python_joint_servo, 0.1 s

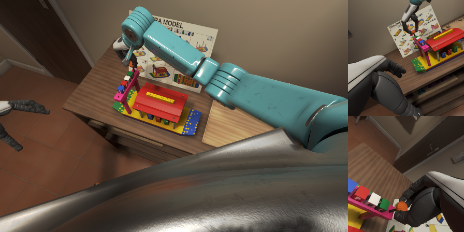R joints 52 0 -44 70 23 -71 3, 580 7 232, 9 -11 -99, 79 61 0, 19, tips 16 27 125, 21 61 126, 4 61 125. L joints 2 53 8 113 83 -77 -11, 375 326 263, -16 -25 -96, -84 54 0, 96, tips 15 12 123, 21 -106 124, 4 -106 125. Torso joints 463. Base. Head -17 63. Camera 87 -19 680, 43 -13 -89, -30 -96 0
right.servo_j([0.911, 0.003, -0.768, 1.221, 0.409, -1.234, 0.054])
right.gripper.move(0.019)
right.move_thumb(0.016, 0.027, 0.125)
right.move_index(0.021, 0.061, 0.126)
right.move_middle(0.004, 0.061, 0.125)
left.servo_j([0.027, 0.933, 0.146, 1.965, 1.446, -1.351, -0.201])
left.gripper.move(0.096)
left.move_thumb(0.015, 0.012, 0.123)
left.move_index(0.021, -0.106, 0.124)
left.move_middle(0.004, -0.106, 0.125)
torso.move(0.463)
base.move(0.000, 0.000, 0.000)
head.move(-0.301, 1.099)

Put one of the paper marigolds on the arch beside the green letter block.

right.servo_j([0.918, -0.004, -0.768, 1.197, 0.415, -1.233, 0.047])
right.gripper.move(0.004)
right.move_thumb(0.018, 0.040, 0.122)
right.move_index(0.020, 0.051, 0.123)
right.move_middle(0.005, 0.059, 0.124)
head.move(-0.299, 1.096)
